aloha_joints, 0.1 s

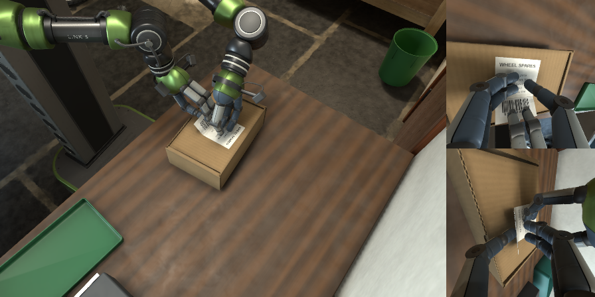R joints -38 1 84 -6 -77 38, 508 14 104, 77 1 -64, 64 1 77, 11, tips 0 -15 144, 12 14 146, -12 13 146. L joints -9 17 60 60 -73 80, 563 12 94, 7 -31 -95, -1 -95 31, 8, tips 0 14 145, 12 -11 146, -12 -10 145. Torso joints 783. Base. Camera 799 -376 745, -27 44 -86, 85 53 1
[-0.156, 0.304, 1.039, 1.052, -1.268, 1.403, 0.06, 0.000, 0.014, 0.145, 0.012, -0.011, 0.146, -0.012, -0.010, 0.145, -0.656, 0.015, 1.464, -0.107, -1.337, 0.657, 0.09, 0.000, -0.015, 0.144, 0.012, 0.014, 0.146, -0.012, 0.013, 0.146, 0.783, 0.000, 0.000, 0.000]

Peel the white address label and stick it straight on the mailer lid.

[-0.157, 0.309, 1.008, 1.058, -1.256, 1.383, 0.17, 0.000, 0.015, 0.145, 0.012, -0.022, 0.150, -0.012, -0.025, 0.151, -0.659, 0.007, 1.473, -0.107, -1.341, 0.660, 0.14, 0.000, -0.019, 0.145, 0.012, 0.015, 0.147, -0.012, 0.015, 0.147, 0.782, 0.000, 0.000, 0.000]
